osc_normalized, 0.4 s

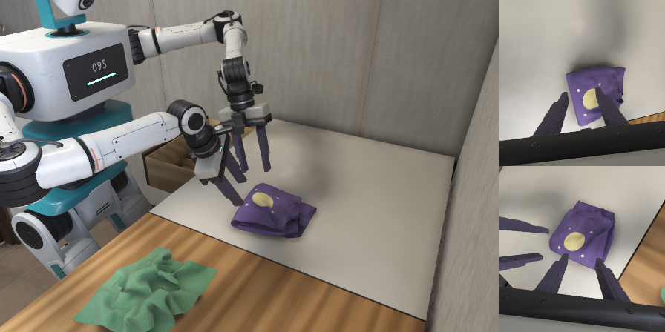R 526 -15 903, 23 43 -87, 26 -89 -36, 57. L 523 101 904, 26 -10 -96, 97 0 26, 57. Base. Camera 841 -700 1417, -33 79 -51, 92 38 -1

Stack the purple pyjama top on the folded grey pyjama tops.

[-0.005, 0.005, -0.035, -0.168, -0.386, 0.780, 0.11, -0.007, -0.012, -0.039, 0.048, -0.001, 0.024, 0.12, 0.000, 0.000, 0.000]
